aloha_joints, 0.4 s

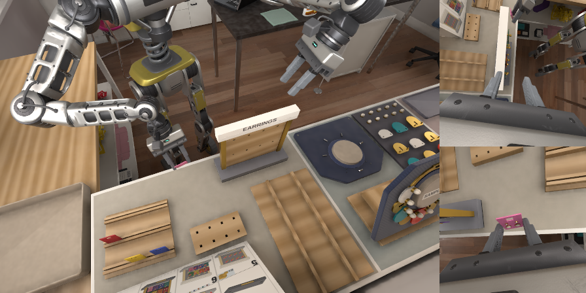R joints 39 57 -62 119 38 -73 76, 436 -229 897, 44 2 -90, -25 -96 -14, 41. L joints 91 9 -67 31 101 -106 -92, 569 86 1126, -24 -44 -87, -88 48 0, 45. Torso joints 482. Base. Camera 786 -333 1491, -43 34 -83, 65 76 -3
[1.590, 0.162, -1.161, 0.534, 1.758, -1.846, -1.602, 0.41, 0.689, 0.989, -1.086, 2.077, 0.661, -1.278, 1.329, 0.38, 0.482, 0.000, 0.000, 0.000]

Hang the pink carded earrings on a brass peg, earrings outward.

[1.592, 0.162, -1.161, 0.532, 1.758, -1.848, -1.603, 0.41, 0.792, 0.620, -1.180, 1.960, 0.593, -1.569, 1.461, 0.36, 0.481, 0.000, 0.000, 0.000]
